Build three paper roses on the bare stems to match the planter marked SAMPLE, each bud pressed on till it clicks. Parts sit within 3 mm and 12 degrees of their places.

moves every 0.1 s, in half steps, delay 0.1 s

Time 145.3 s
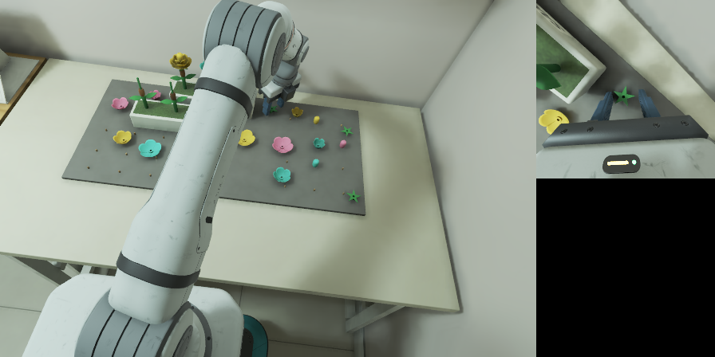C557 R518682428491599510576500565046e498571349

R500498500500500500496
R500498500500500500497
hold
R500500500500500500497
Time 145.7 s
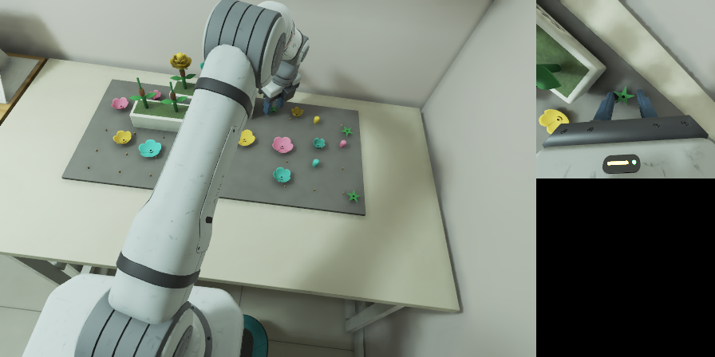C557 R518682428491599510576500565040e498571349

hold
R500500500500500500497
hold
hold
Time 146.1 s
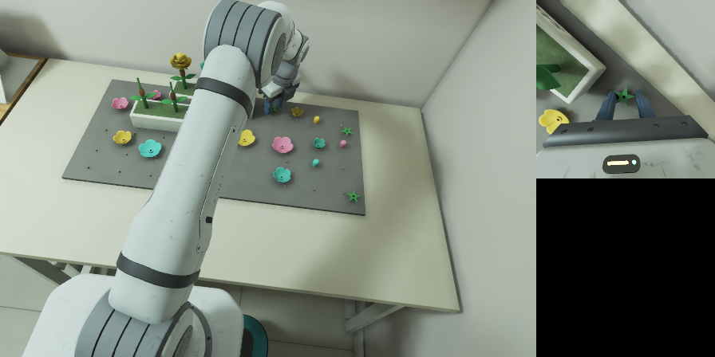C557 R518682428491599510576500565036e498571349

hold
R500476498
R500450498
R498416498
R494398497500498500500
R486384496500494500500
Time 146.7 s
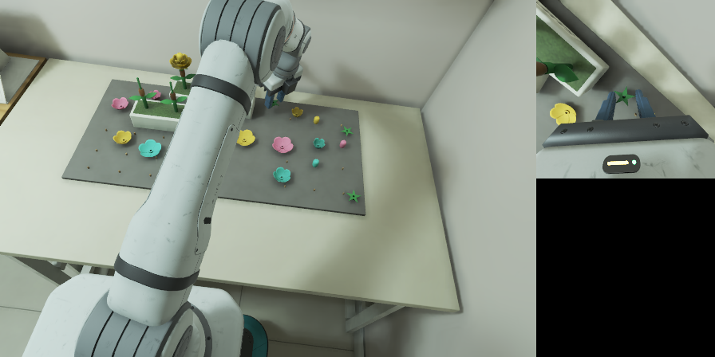C557 R518673428491599510576500565036e497566347

R475384490500492500497
R460388484500492500496
R447396476500492500508
R432408471500492500500
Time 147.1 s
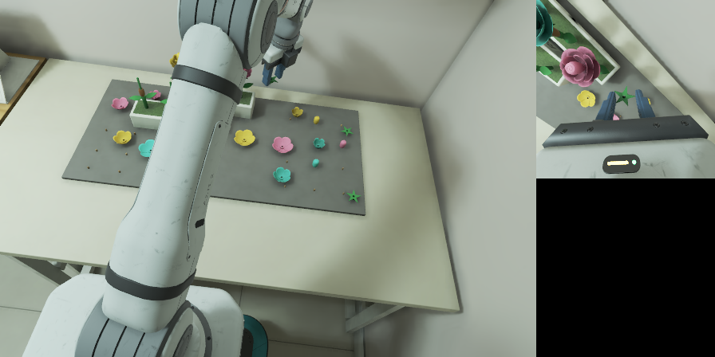C557 R513650426490599510573500568035e493554339

R420420465498492502500
R409436462498492502500
R401452458500492500500
R394472455500492500500
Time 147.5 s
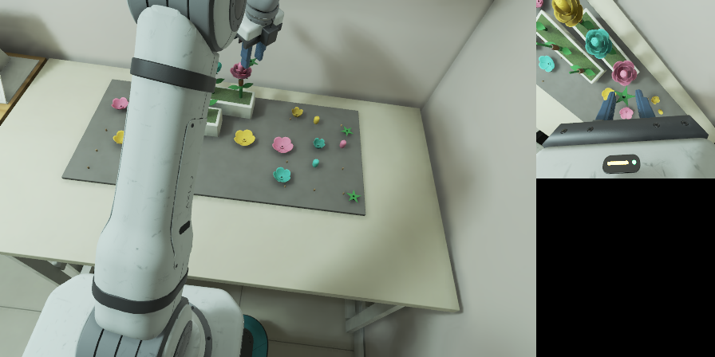C557 R498634420490599509569500572035e484542329

R394492455500492500500
R407522461500494502500
R428542469500494502500
R456548481
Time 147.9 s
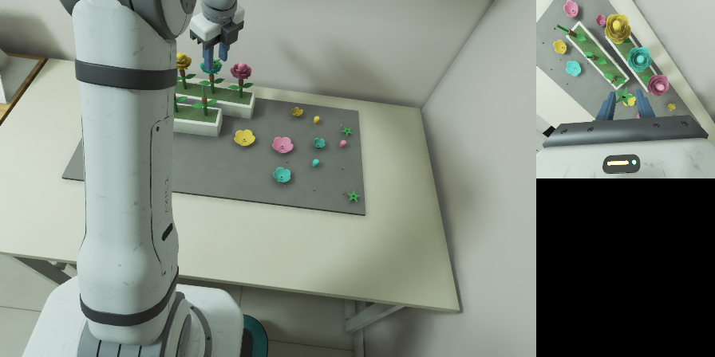C557 R477632411490599510565499576035e475535321

R481540493
R496524499
hold
hold
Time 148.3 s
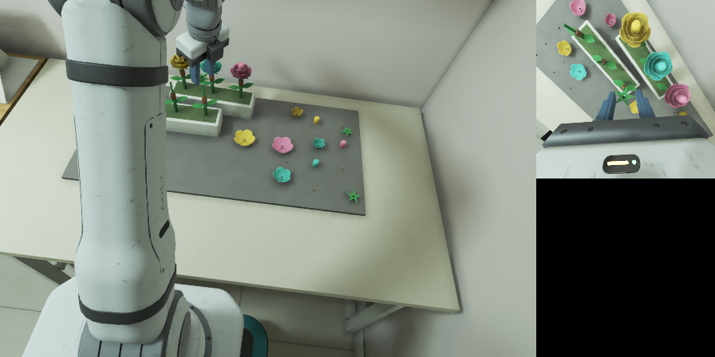C557 R472640409489599509564500577035e473536322

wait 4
R500502500498500500500
R500508498
R500512498496498501500
R500512498496498501500
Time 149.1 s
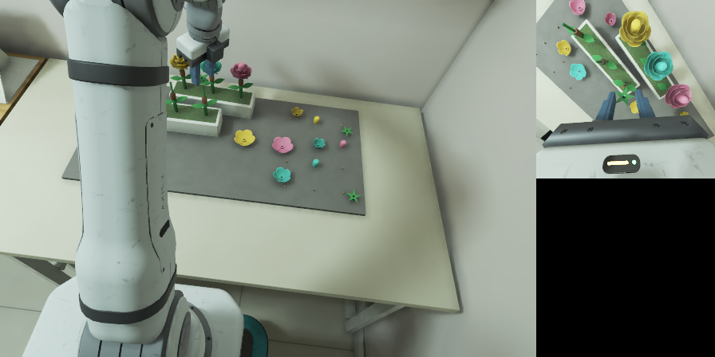C557 R472641409489599508564501577035e473536323

R500512500496500501500
R500512500
R500512500
R500512500
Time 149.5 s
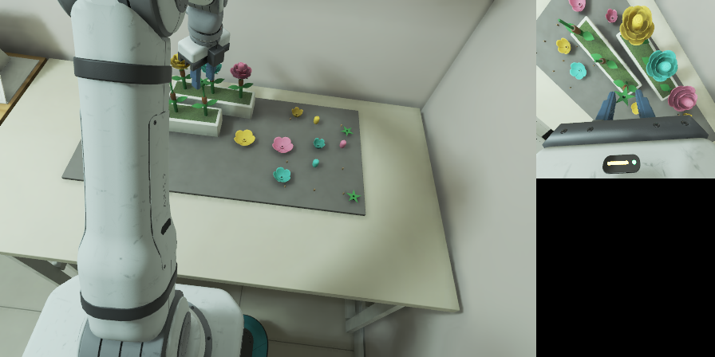C557 R472643409488599506564503577035e473538325

R500512500
R500512500
R500512500
R500512500
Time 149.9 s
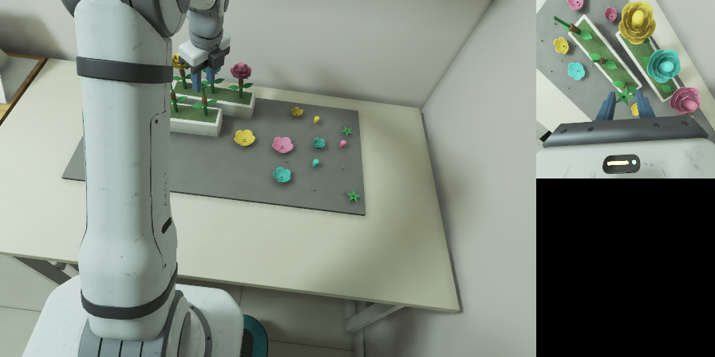C557 R472646409488599506564503577035e473538326

R500512500
R500512500
R500512500
R500512500
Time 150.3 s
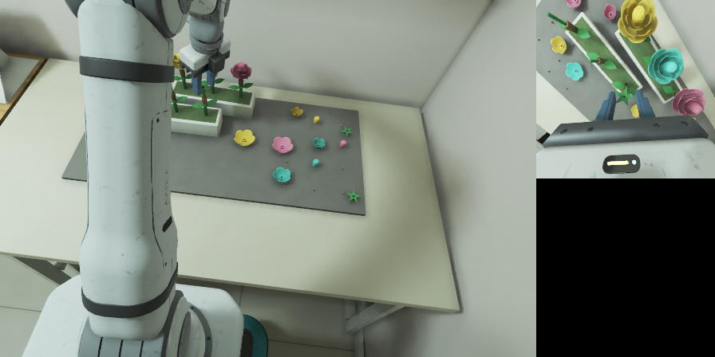C557 R472648409488599506564503577035e473539327

R500512500
R500512500
R500512500
R500512500
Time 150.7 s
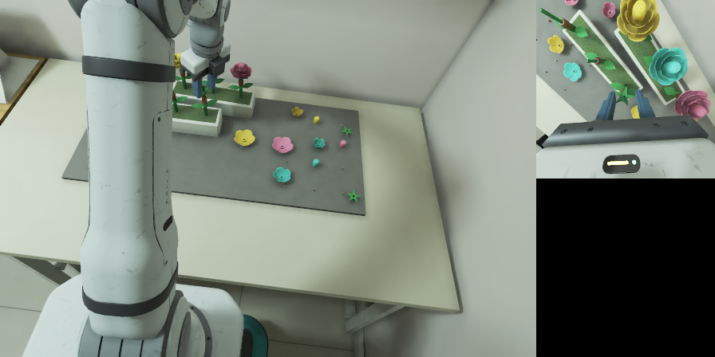C557 R472651409488599506564503577035e473540328

R500508500
R500504500500500500510
hold
hold
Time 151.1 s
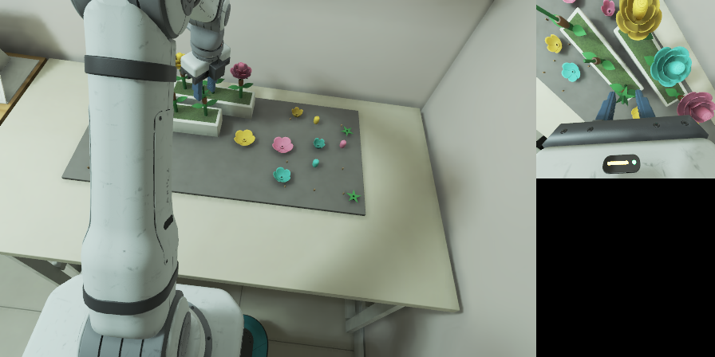C557 R472652409488599506564503577035e473541329

hold
hold
hold
R500480498
R502458498500500500504
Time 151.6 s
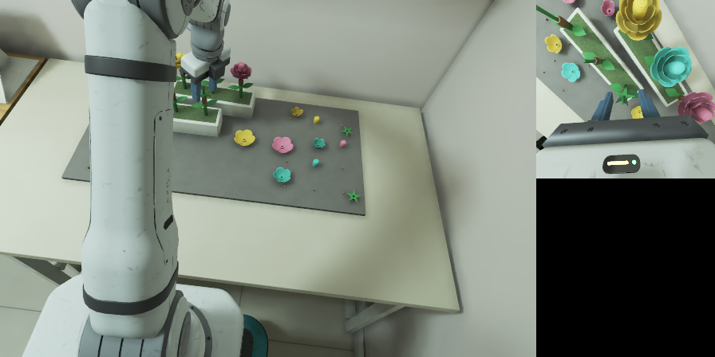C557 R472652409488599506564503577045e473541329

R516440500500502500500
R534442501498508500500
R566462502498514498500
R595486503498518498500
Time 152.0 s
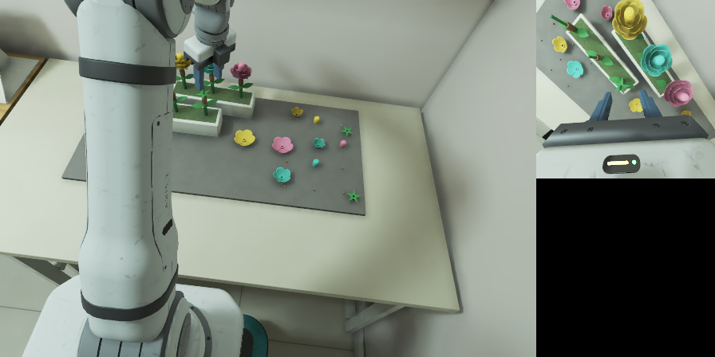C557 R476642409488599506566504575049e474538325

R613506501498520498500
R615516504496522497500
R613520501497522495500
R611522503497524495500
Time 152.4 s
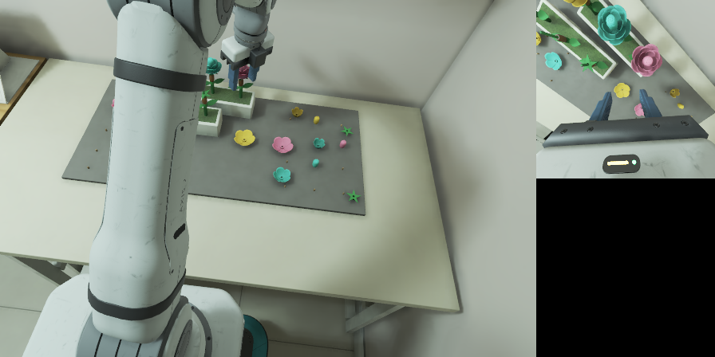C557 R498643409491599505576504565049e483539326

R611524501499526496500
R611528503499526496500
R611528503497526495500
R609532503497526495500
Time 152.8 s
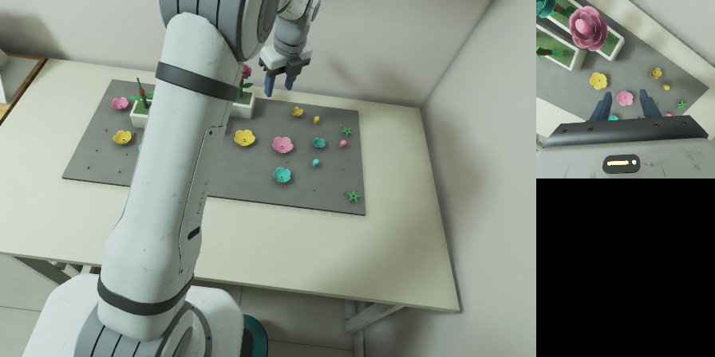C557 R520648410494600505586503550049e493545329

R609532503497526495500
R607534502497524495500
R607536502496524497500
R607542502496524497500
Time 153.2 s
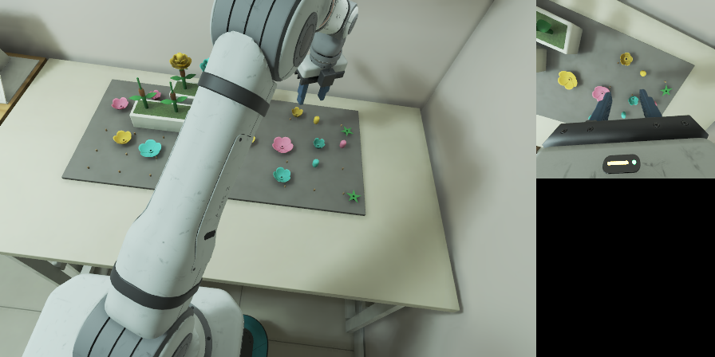C557 R542654410497600503594502534049e504554334

R607544502496524497500
R601546501496522497500
R589550502498518498500
R571552501498514498500
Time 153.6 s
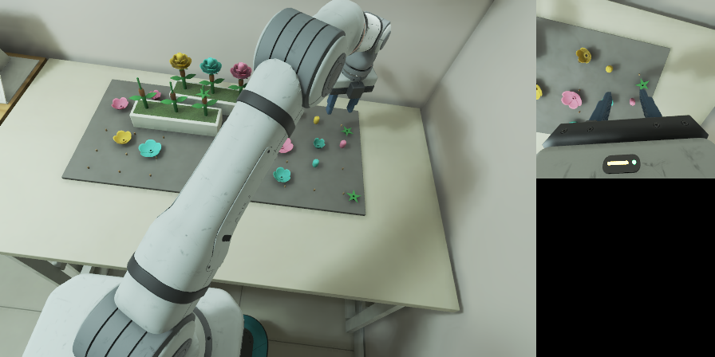C557 R563664411498600500598502519049e515567338

R544546501498510498500
R520534501
R506518501500502498500
hold
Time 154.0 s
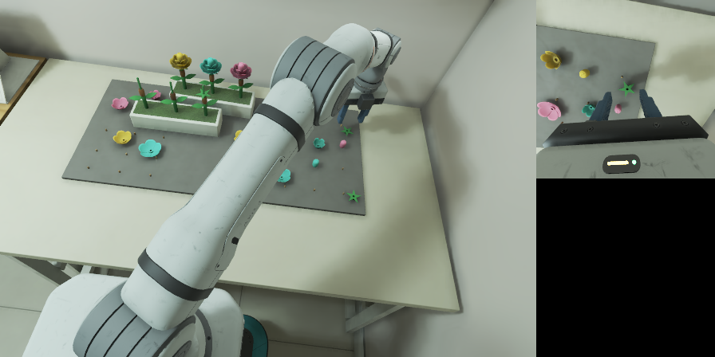C557 R571672411499600499599501513049e522578341

hold
hold
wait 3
R501516496
R499532494
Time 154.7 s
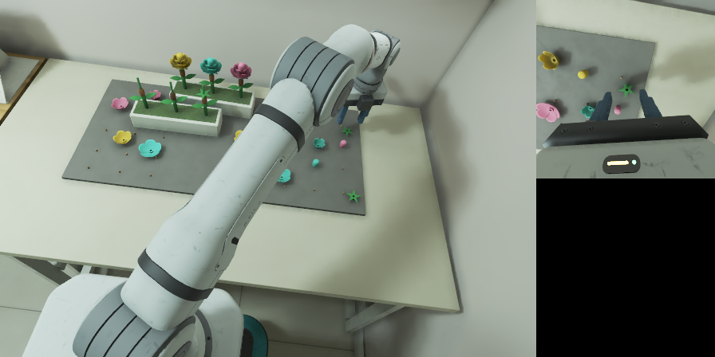C557 R571672411500600500599500513049e522578341

R499542494
R498536498502500500497
R498528498502500500496
R500520498
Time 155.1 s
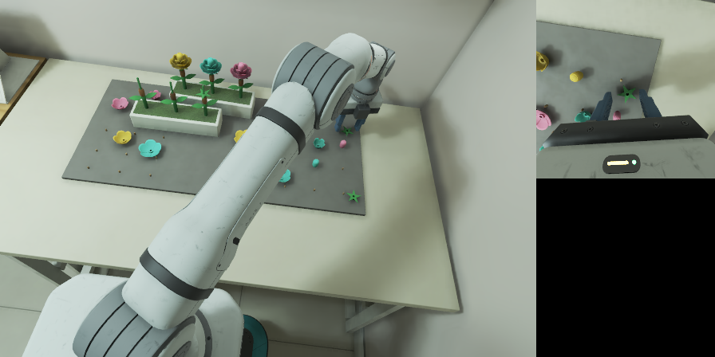C557 R571680410499600500599500513045e523580341

R500510498
hold
hold
R500498500500500500497
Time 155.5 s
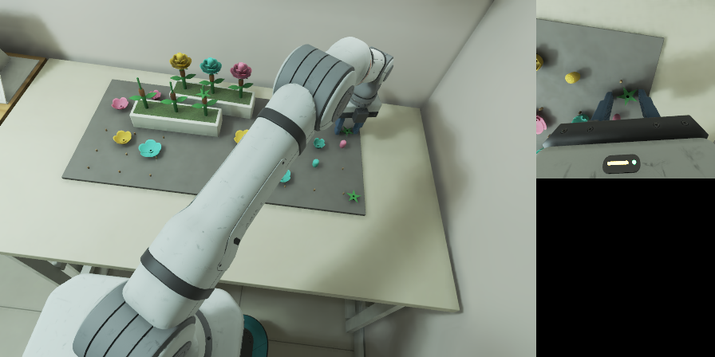C557 R571682410499600500599501513045e523581342

R500500500500500500496
R500500500500500500497
hold
R500498500500500500497
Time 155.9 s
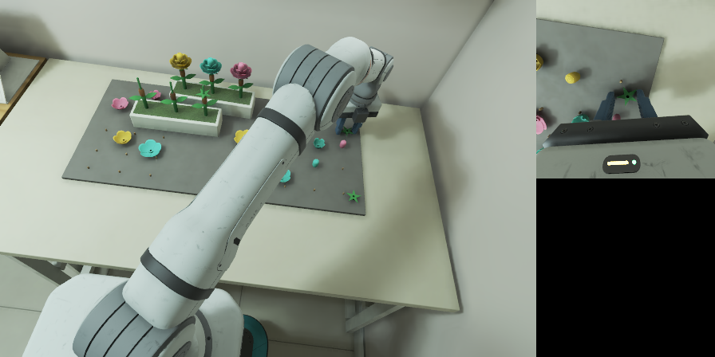C557 R571682410499600500599501513039e523582342

hold
R500498500500500500497
R500500500
hold
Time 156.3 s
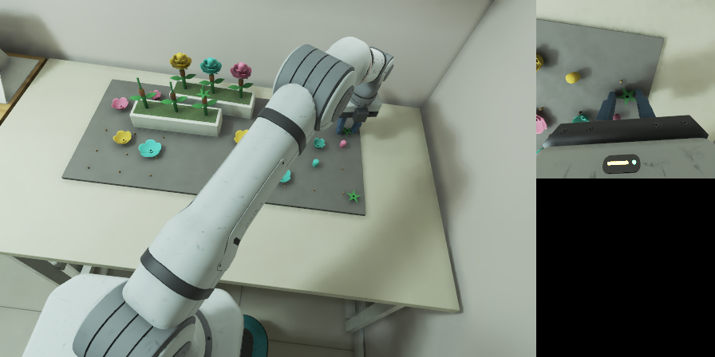C557 R571682410499600500599501513036e523582342

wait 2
R496478499
R488456500
R462436500
R432434498498498500500
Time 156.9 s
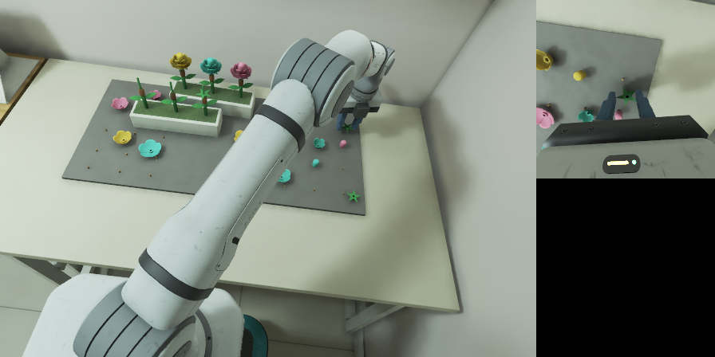C557 R569676410500600500599500513036e522579341

R407434500
R397440500500498500500
R395446500
R393450498500498500500
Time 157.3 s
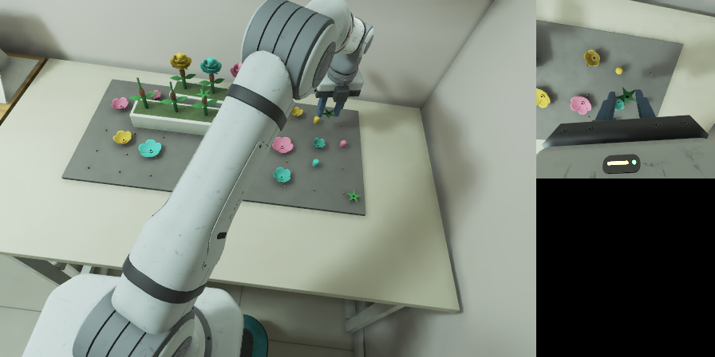C557 R551664410500600500599500514036e512564338

R393452500
R391456499500496502500
R391458499
R389460497
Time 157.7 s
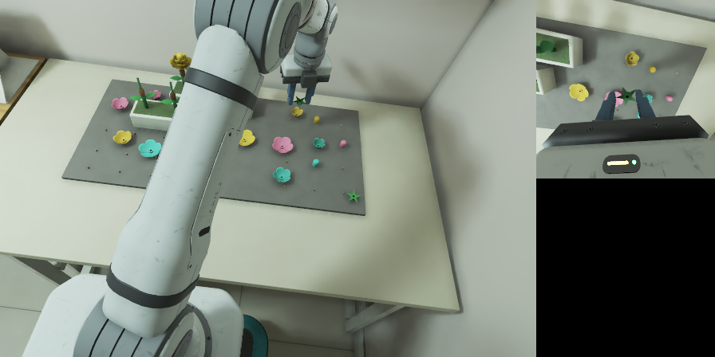C557 R529655410500600500599500516036e499552335

R389460499498498500500
R389462499
R389464501500498500500
R387466499500498502500
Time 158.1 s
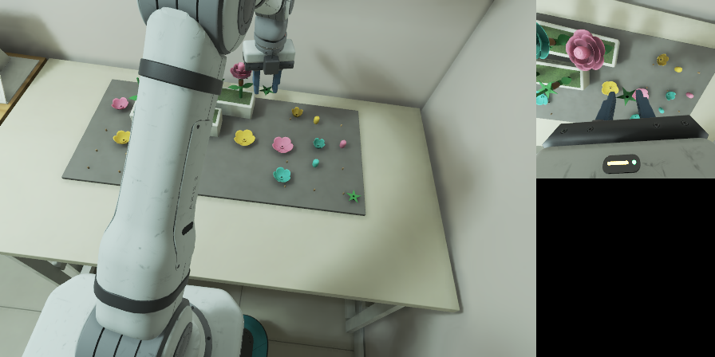C557 R507647410501600500599500517036e487545331

R387468499500496502500
R387470499
R387472501
R385474498500498500500
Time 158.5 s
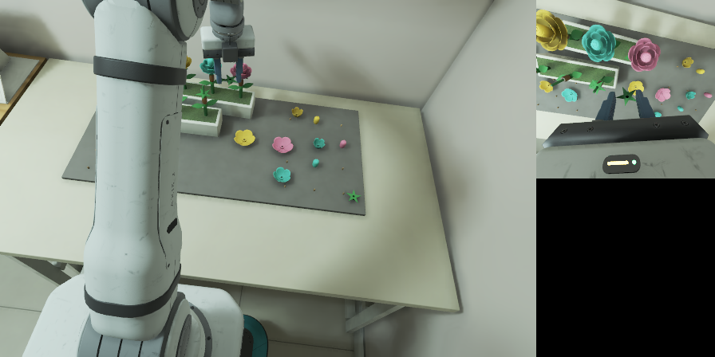C557 R484641410500600500598500519036e477540327

R385480498
R385484500500498502500
R395498500500498502500
R409510500
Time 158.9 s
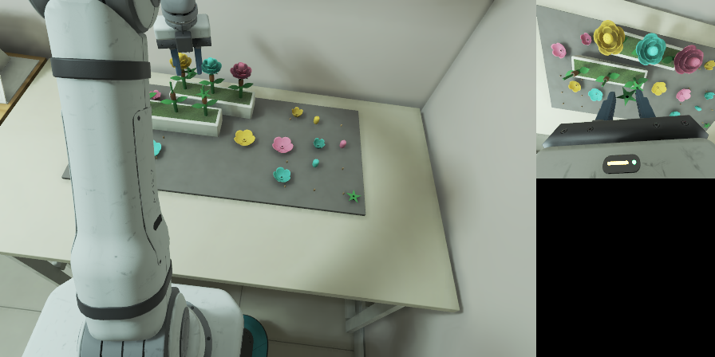C557 R461637410500600500598500520036e467538326

R441524499
R472528500
R494520501
hold
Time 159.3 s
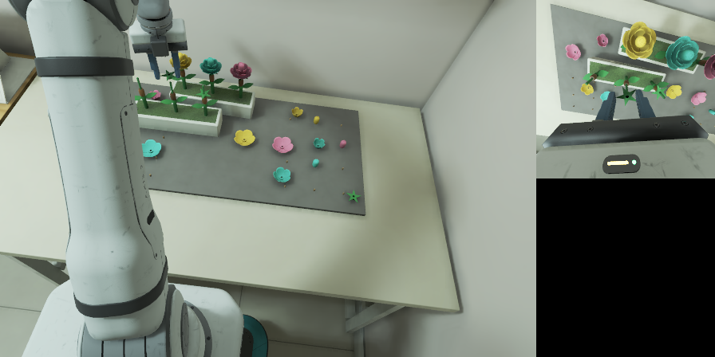C557 R451641410500600500598500520036e461540327

hold
hold
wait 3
R500502498
R500506498500498500500
